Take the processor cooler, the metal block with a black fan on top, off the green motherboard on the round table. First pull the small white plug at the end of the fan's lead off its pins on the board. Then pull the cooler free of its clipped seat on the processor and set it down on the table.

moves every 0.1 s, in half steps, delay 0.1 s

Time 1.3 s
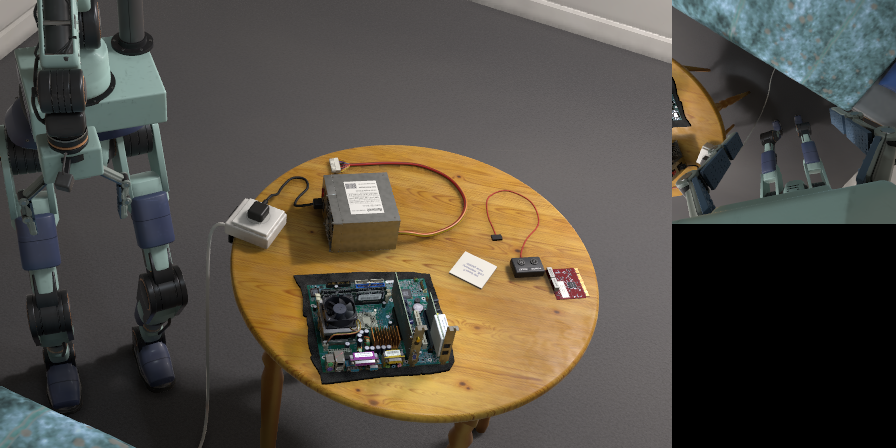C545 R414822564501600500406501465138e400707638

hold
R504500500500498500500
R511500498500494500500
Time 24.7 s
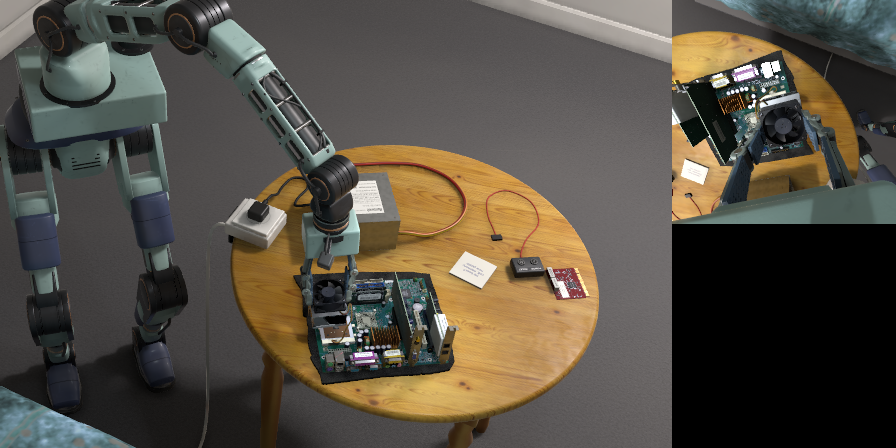C545 R523863571505600501401505484059e460753620

R424490560500500507500
R423506577501500509500
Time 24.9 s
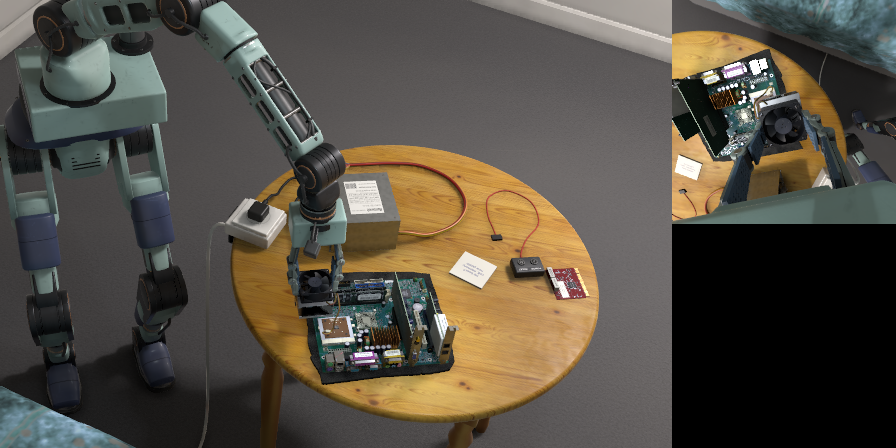C545 R516860574504600500401504484059e456745623

R428518583
R445534582500500504500
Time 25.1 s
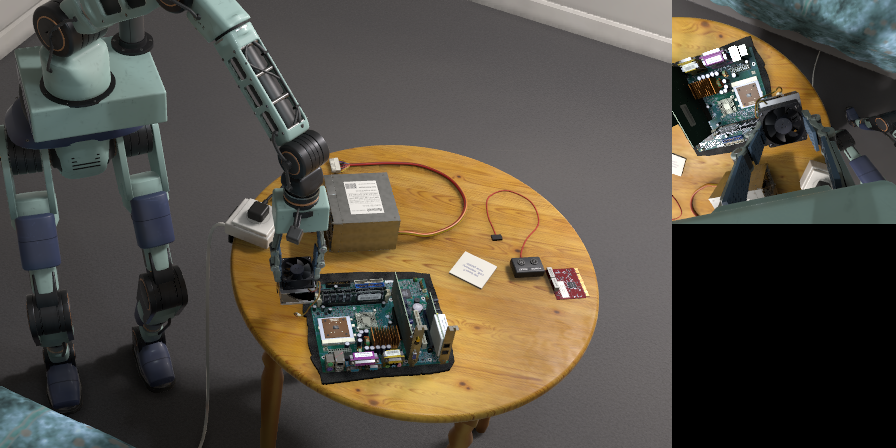C545 R505861585501600500401501484059e452735630

R462548577
R479556555
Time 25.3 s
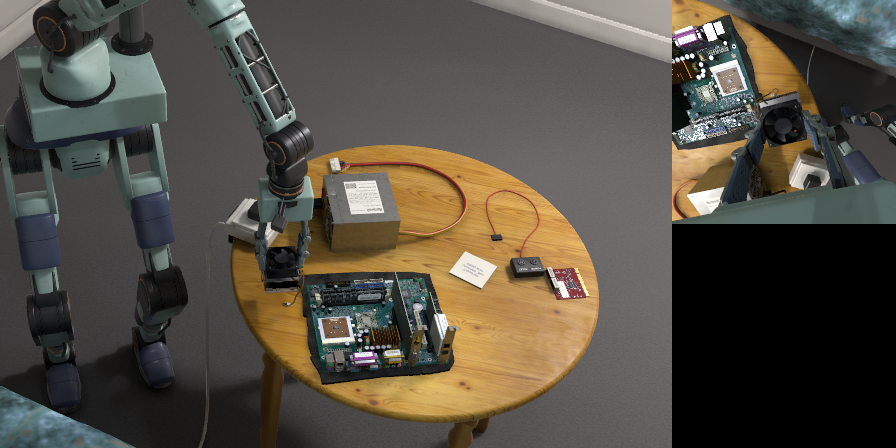C545 R501864592500600499401500484059e452733631

R490554534
R497544518
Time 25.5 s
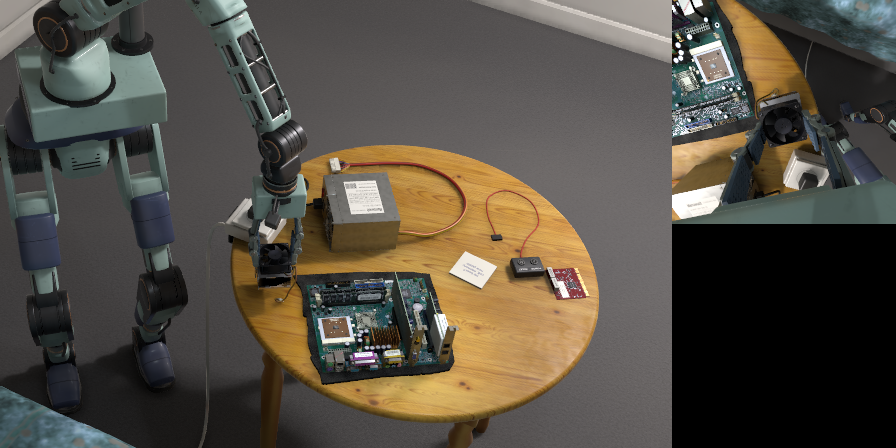C545 R498872599499600499401499484059e455735633

R500532507
R500518500
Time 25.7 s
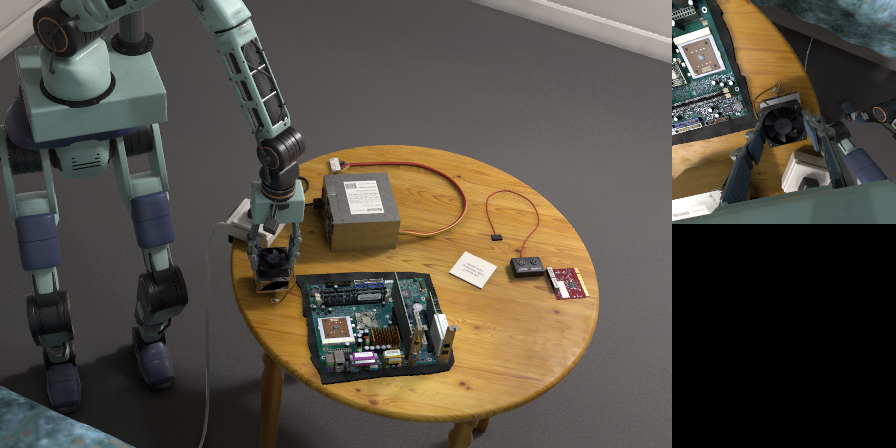C545 R498876600499600500401499484059e456737633

R501508497
hold
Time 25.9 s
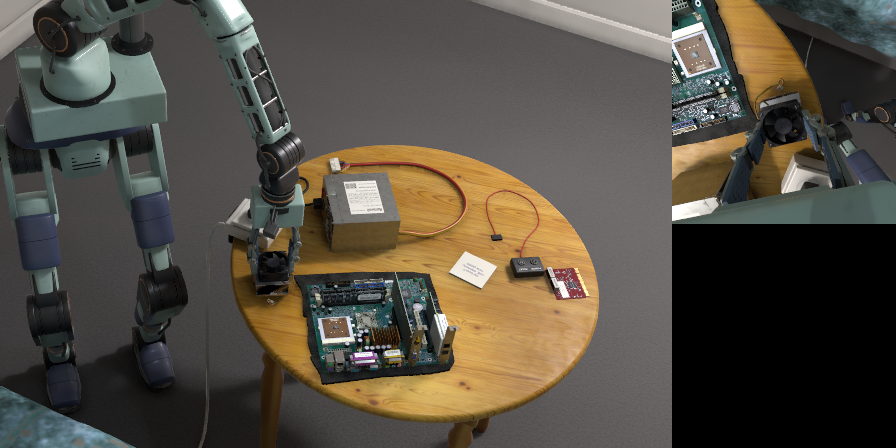C545 R498878600499600500401499484059e457738632

hold
hold
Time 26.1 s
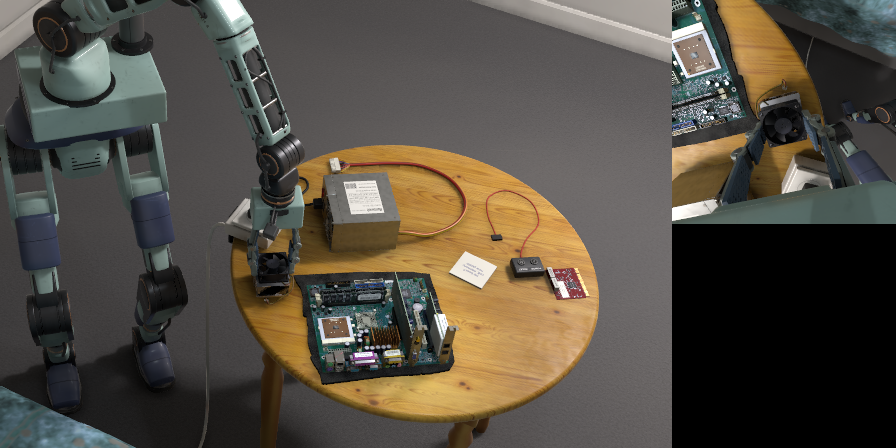C545 R498879600499600500401499484059e457738632

hold
hold
